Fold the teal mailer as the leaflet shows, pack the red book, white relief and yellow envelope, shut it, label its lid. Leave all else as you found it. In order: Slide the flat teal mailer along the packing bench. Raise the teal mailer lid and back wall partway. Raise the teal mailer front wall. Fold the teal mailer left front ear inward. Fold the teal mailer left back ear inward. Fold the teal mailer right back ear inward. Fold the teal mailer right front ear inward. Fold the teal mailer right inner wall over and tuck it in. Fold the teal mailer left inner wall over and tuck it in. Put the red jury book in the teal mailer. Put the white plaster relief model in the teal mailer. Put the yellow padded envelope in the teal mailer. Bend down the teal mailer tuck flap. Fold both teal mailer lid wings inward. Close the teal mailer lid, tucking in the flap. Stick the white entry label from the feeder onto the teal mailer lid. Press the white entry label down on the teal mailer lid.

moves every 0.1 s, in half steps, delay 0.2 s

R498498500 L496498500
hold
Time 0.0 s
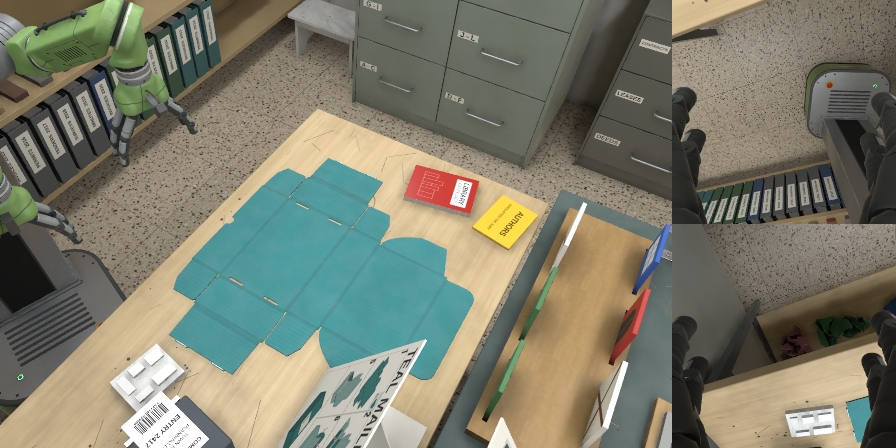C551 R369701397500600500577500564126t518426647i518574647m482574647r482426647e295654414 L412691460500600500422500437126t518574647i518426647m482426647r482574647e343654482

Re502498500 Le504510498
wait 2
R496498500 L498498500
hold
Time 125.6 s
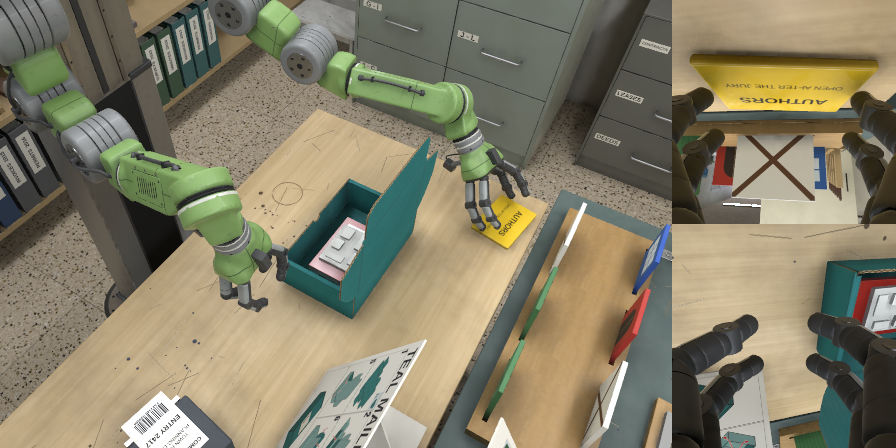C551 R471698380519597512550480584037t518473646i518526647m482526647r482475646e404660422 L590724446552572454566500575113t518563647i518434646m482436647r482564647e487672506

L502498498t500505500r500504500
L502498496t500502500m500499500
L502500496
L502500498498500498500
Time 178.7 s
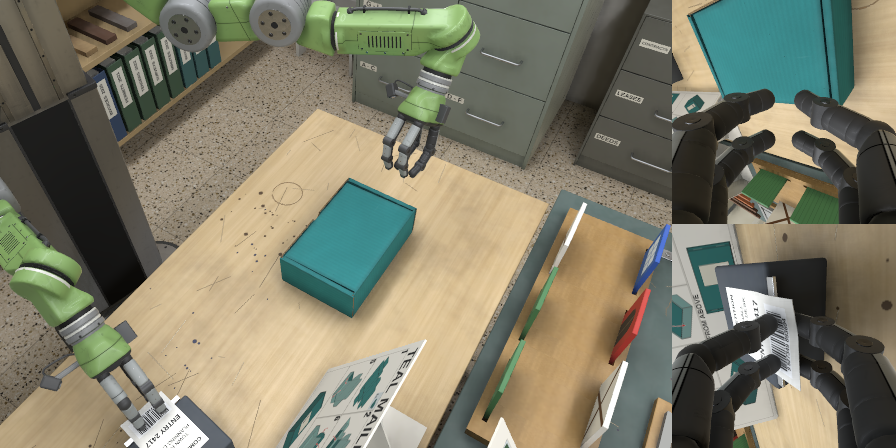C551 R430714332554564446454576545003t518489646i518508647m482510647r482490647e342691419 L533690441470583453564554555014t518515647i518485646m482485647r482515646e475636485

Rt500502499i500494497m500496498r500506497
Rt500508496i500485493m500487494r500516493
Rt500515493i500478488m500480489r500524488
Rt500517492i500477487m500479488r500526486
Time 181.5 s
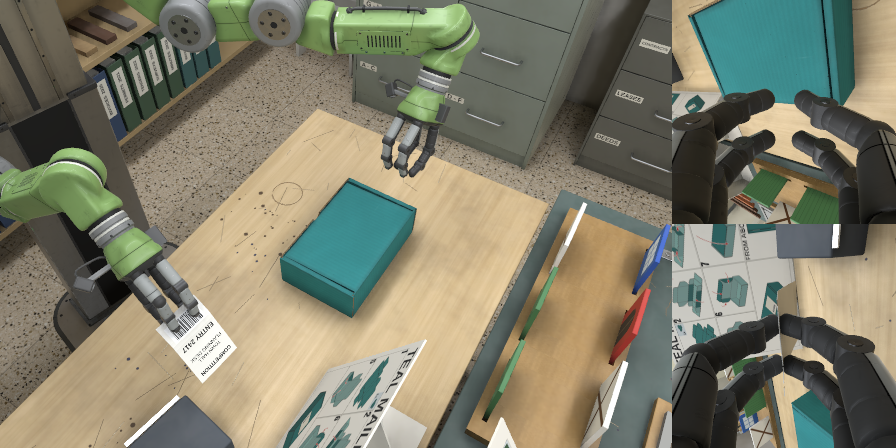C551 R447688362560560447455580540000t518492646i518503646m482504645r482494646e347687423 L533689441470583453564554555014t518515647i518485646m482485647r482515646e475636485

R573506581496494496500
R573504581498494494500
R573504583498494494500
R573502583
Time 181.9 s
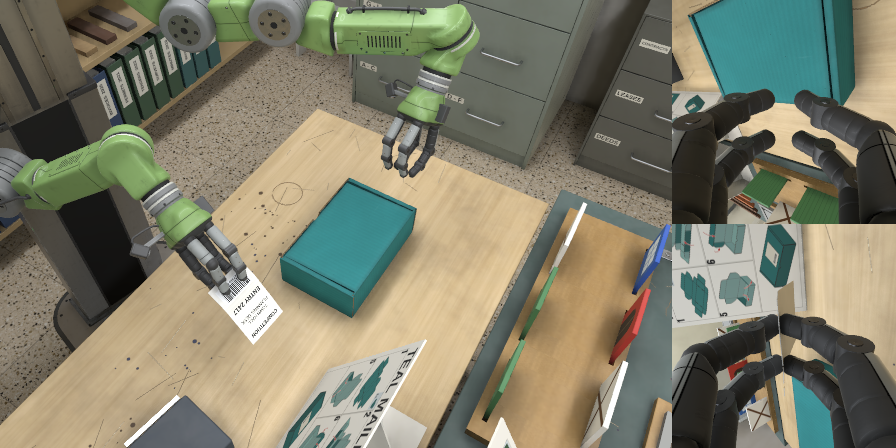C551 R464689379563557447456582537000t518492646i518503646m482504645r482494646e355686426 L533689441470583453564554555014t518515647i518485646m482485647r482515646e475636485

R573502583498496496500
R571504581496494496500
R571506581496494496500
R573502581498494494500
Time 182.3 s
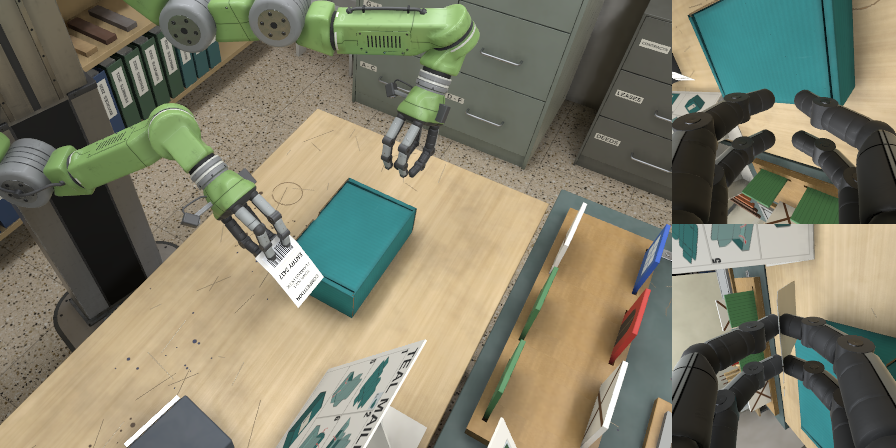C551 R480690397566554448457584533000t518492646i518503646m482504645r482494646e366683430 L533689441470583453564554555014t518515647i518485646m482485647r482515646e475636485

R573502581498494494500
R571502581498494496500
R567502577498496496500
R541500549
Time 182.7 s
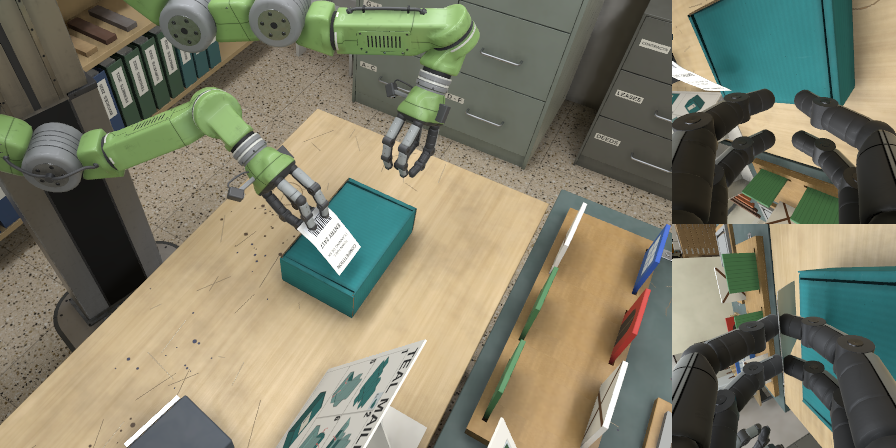C551 R496691414569551449459586530000t518492646i518503646m482504645r482494646e378678436 L533689441470583453564554555014t518515647i518485646m482485647r482515646e475636485

R512500518500498498500t500517491i500482490m500483491
hold
hold
hold
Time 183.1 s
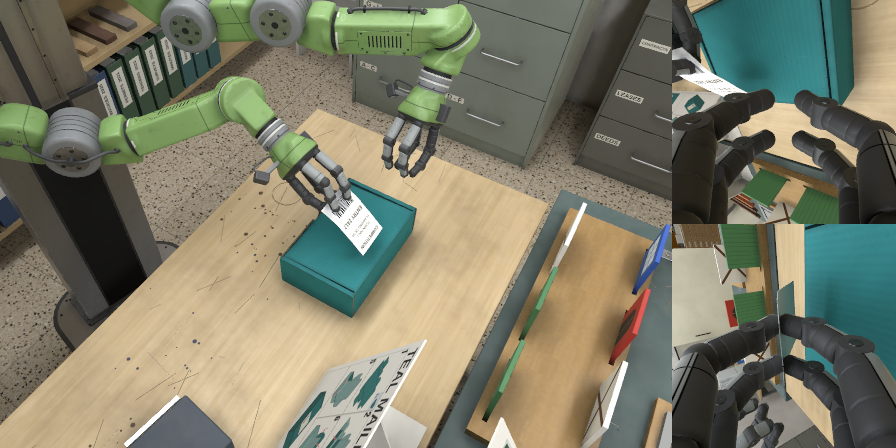C551 R502692420570550449459587529000t518492646i518503646m482504645r482494646e382675439 L533689441470583453564554555014t518515647i518485646m482485647r482515646e475636485

hold
hold
R496498498 L498498502
L496498502
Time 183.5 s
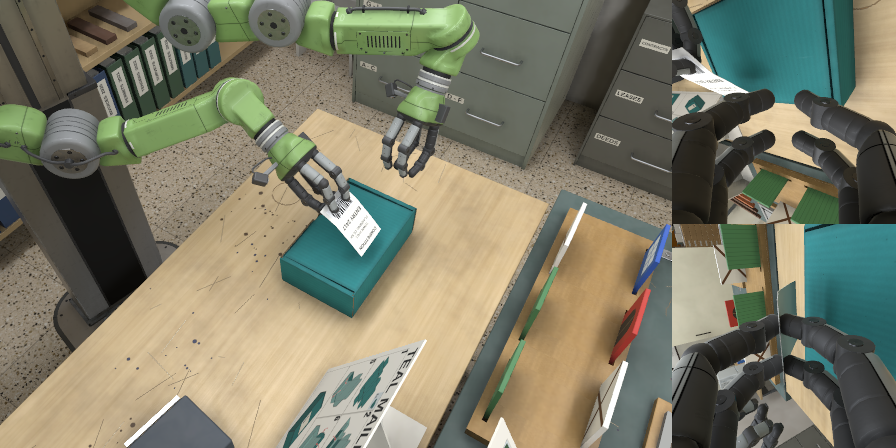C551 R502692420570550450459587529000t518492646i518503646m482504645r482494646e382675439 L533689441470583453564554555014t518515647i518485646m482485647r482515646e475636485

R496498498
hold
hold
R500516498t500514493i500486493m500487494r500519490e504496500 L481506466e494524484
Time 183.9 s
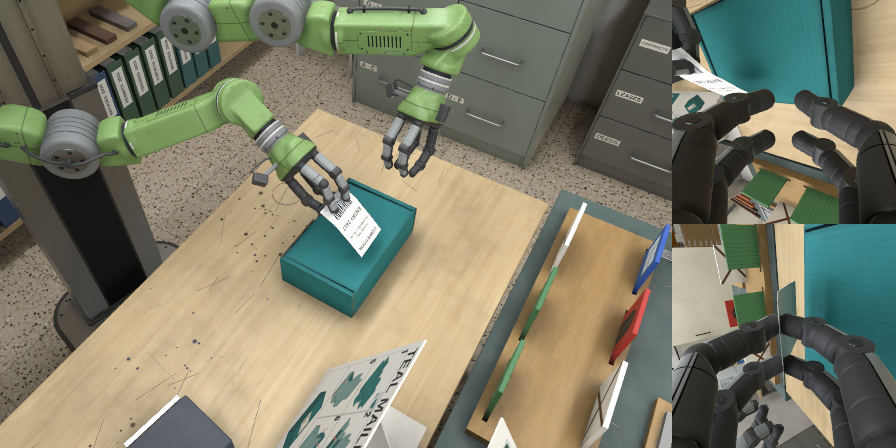C551 R502692420570550450459587529000t518492646i518503646m482504645r482494646e382675439 L533689441470583453564554555014t518515647i518485646m482485647r482515646e475636485

R502534498t500511494i500489495m500490496r500516492 L467514435e483538468
R500540496t500510495i500492496m500493497r500514493e504506500 L459520417e479536460
R496532496t500509495i500493497m500494497r500512494e502500500 L461516415e481526460
R490524502t500508496i500494498m500494498r500511495 L461516417498502498500
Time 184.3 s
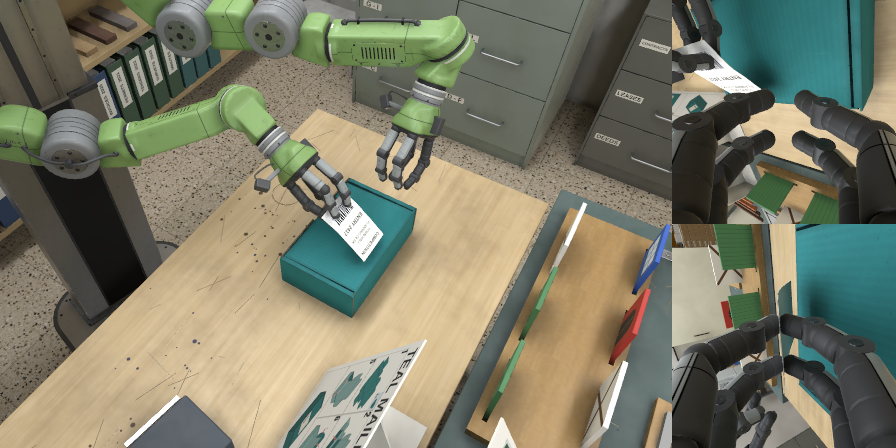C551 R502697419570550449459587529000t518492646i518503646m482505645r482494646e382676439 L528692430470583453564554555014t518515647i518485646m482485647r482515646e472642480

R486522508t500507497m500495498r500510496 L461520423
R486520510i500494498r500509496 L463530439
R488520508t500506497 L469538453
R490514504m500495498 L471546460
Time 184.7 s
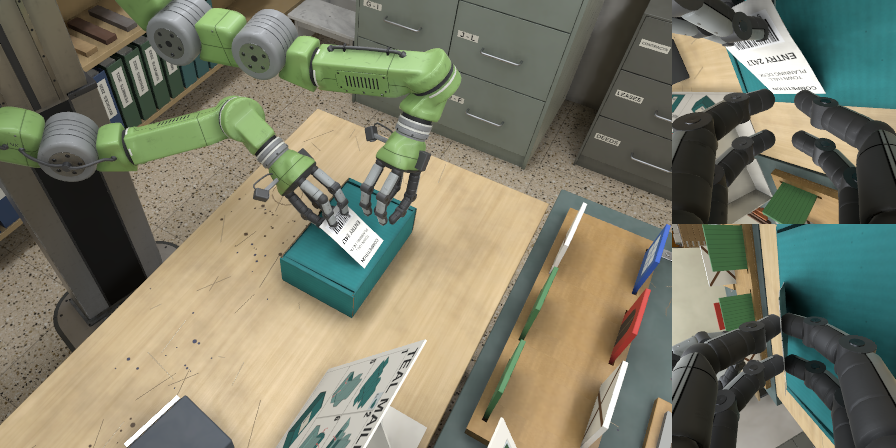C551 R501702420570550450459587529000t518492646i518504647m482506646r482494646e380677439 L521697414470583453565554554014t518515647i518485646m482485647r482515646e467647473

Ri500494497r500508496e504514502 L473544464
L482538478
R498496500 L492530492500500500500
Rt500505498 L496524500e506500498
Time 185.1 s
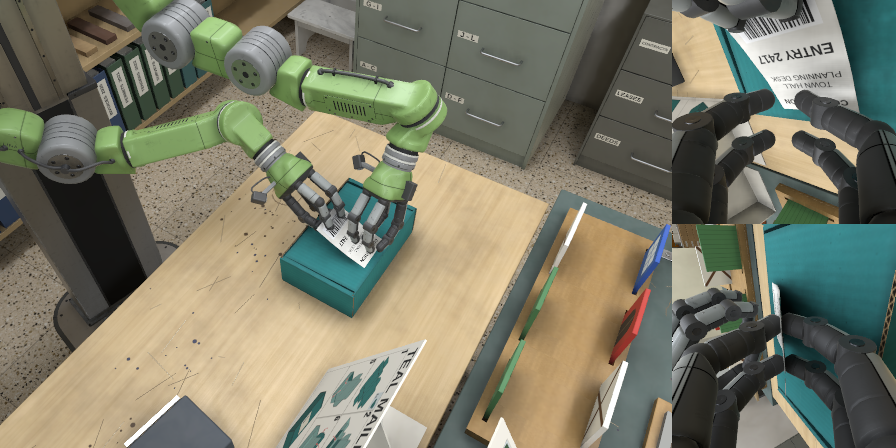C551 R500704421570550450459587529000t518492645i518505646m482506646r482494646e379679439 L516707407470583453565554554014t518515647i518485646m482485647r482515646e465653470

Rt500504498i500496498m500496498r500506497e506502500 L496524502e504494498
Rt500501499i500498499m500499499r500502499 L496516502
R496496500t500499500i500501500m500501500r500499500 L494510500t500505502
R498492500t500499500m500501500r500499500 Lt500508503
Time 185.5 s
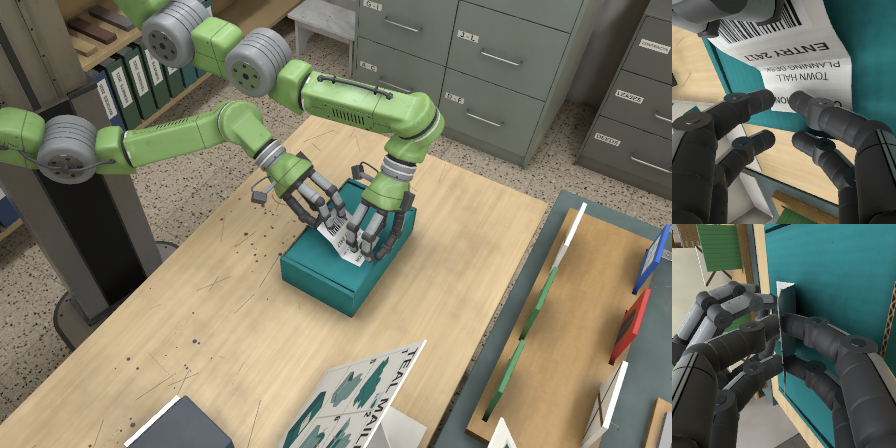C551 R500705421570550450459587529000t518492645i518505646m482507646r482493646e380679439 L517710407470583453565554554008t518509644i518485646m482485647r482515646e465652469

Rt500498500i500502500m500502500r500498500 Lt500509503
R498496500t500497500i500502500m500502500r500498500 Lt500510504
Rt500494500i500507500m500506500r500493500 Lt500511504
Rt500488501i500516500m500512501r500488500 Lt501512505
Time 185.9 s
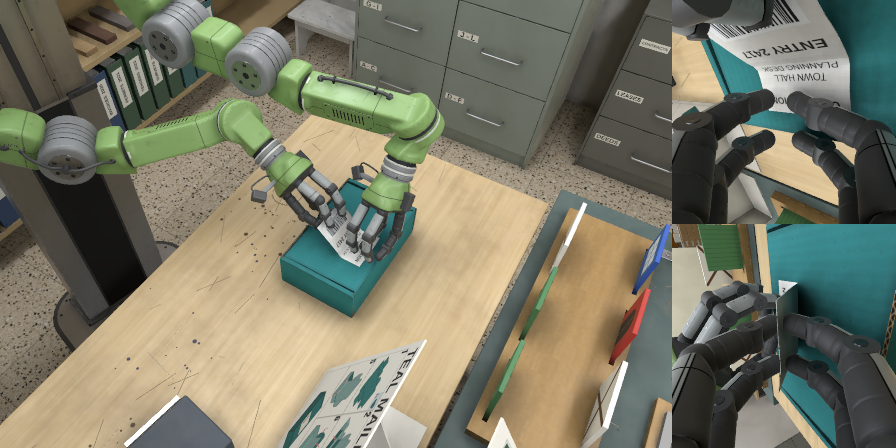C551 R500704421570550450459587529002t518490646i518508647m482509646r482491647e380679439 L517710407470583453565554554009t518510644i518485646m482485647r482515646e465652469

Rt500484501i500524499m500516501r500483500 Lt501513505
Rt500486500i500525498m500515500r500485500 Lt501514505
Rt500493500i500520498m500510500 Lt500514505
Lt500515505
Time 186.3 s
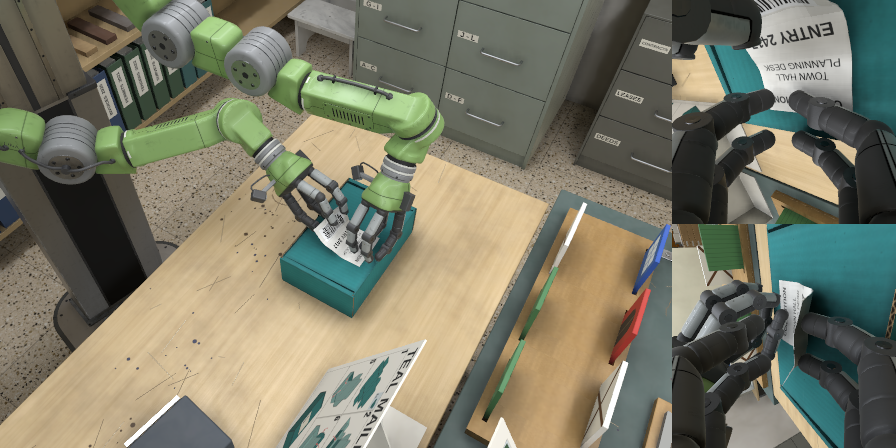C551 R500704421570550450459587529039t518473646i518529646m482524647r482476647e380679439 L517710407470583453565554554010t519511645i518485646m482485647r482515646e466652469

Lt500516505
Ri500501500 Lt500517505
Ri500498500 Lt500518506
R496498500i500496501
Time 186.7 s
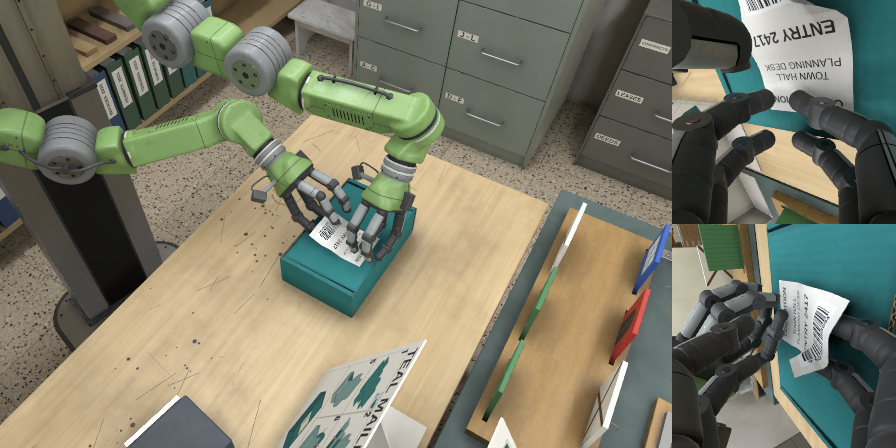C551 R500704421571550450460587529052t518471646i518539645m482529647r482471647e380679439 L517710406470583453565554554010t519511645i518485646m482485647r482515646e466652469

R492500502i500494501 Lt499519506
R492500504i500494501
R494500502500500502500i500494501 Lt499520505
Ri500494500
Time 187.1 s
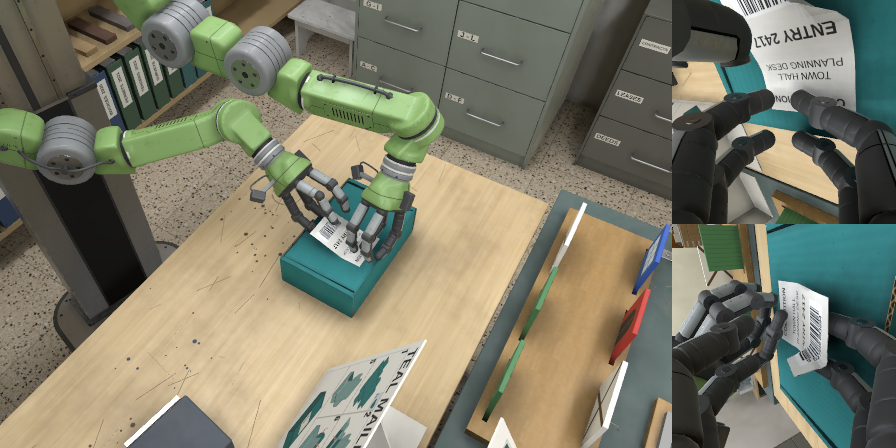C551 R499704421571550449460587529047t518471646i518534646m482529647r482471647e379679439 L516710406470583453565554554011t519512645i518485646m482485647r482515646e466652469

Ri500494500m500501499 Lt499521505
Ri500495500
hold
hold
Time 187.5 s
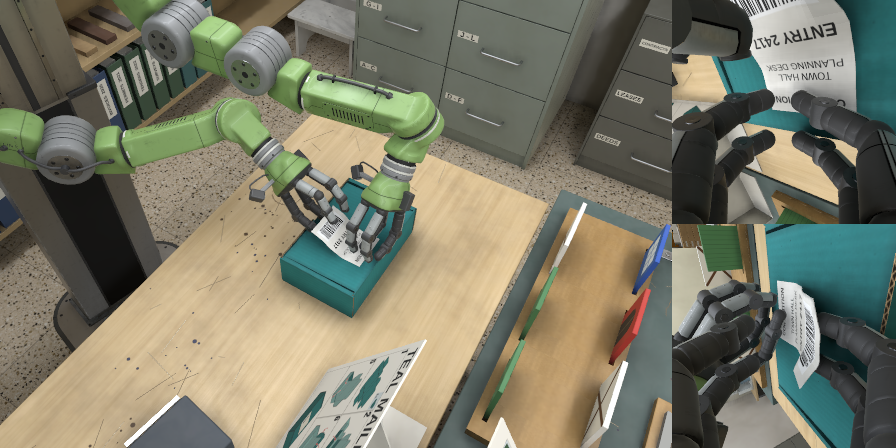C551 R499704421570550450459587529041t518471646i518529647m482529646r482471647e379679439 L516710406470583453564554554012t518513645i518485646m482485647r482515646e466652469

hold
R490500506502494502500 L496516502t500521505
R480500510504488504500 L496520502
R472498514504486504500i500499499
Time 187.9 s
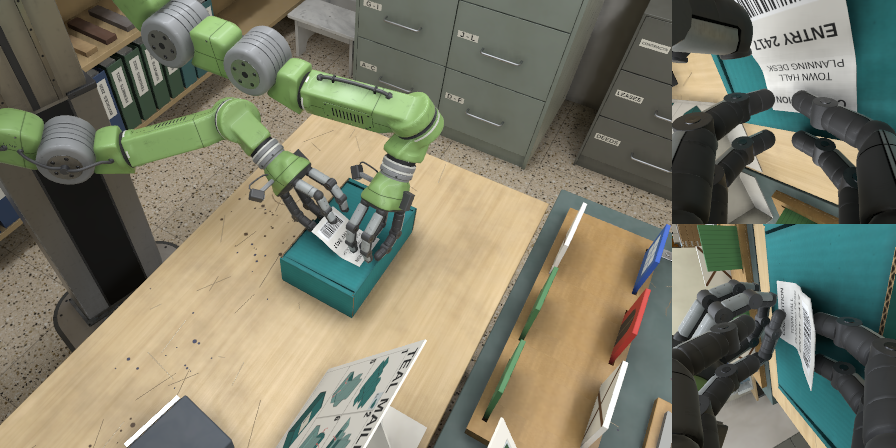C551 R498704421571551451458586529041t518471646i518528648m482529646r482471647e378680439 L516710406470583453564554554011t518512645i518485646m482485647r482515646e466652469

R464496517504484506500
R456494519504478510500i500500497
R452490521506476514500
R464490515504484510500i500502497 Lt498525508
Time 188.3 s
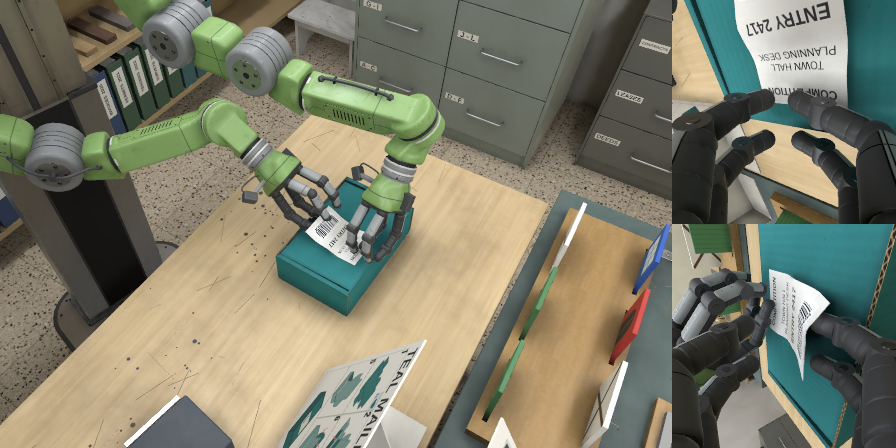C551 R493704425575555462451584525040t518471646i518527648m482529646r482471647e371683437 L516710407470583453564554554009t519510643i518485646m482485647r482514646e466652469

Lt498525507
R500500500500498502500i500502500
Lt499524506
Ri500501501
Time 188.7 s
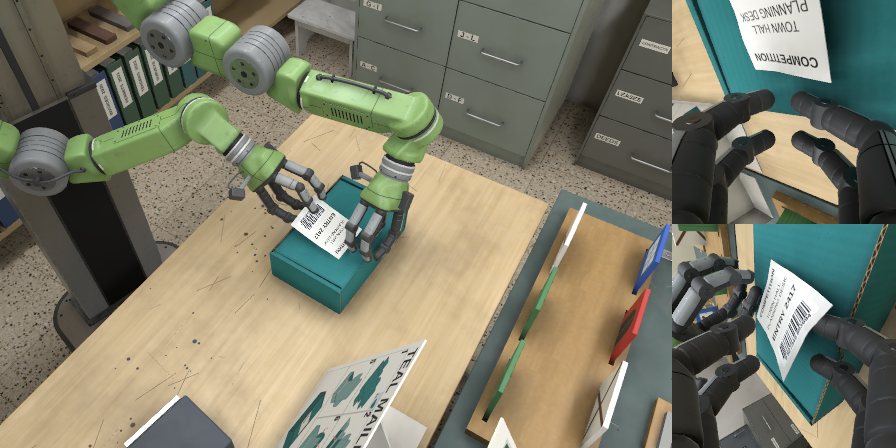C551 R488703427575559469446581523041t518471646i518529645m482529646r482471647e368684436 L516710407470583453565554554011t518512645i518485646m482485647r482514646e466652469

hold
hold
Lt500525507
hold
